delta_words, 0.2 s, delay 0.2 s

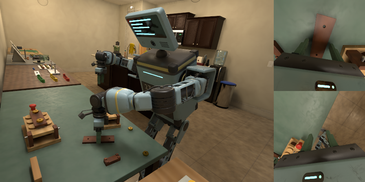R -267 341 1185, 0 100 0, 25 0 97, 45. L -152 487 659, 0 100 0, -18 0 98, 70. Base. Camera 512, 3 31 95, 100 -10 0

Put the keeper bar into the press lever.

R right 0 L down 10 away 1 tipaway 0 B500500500
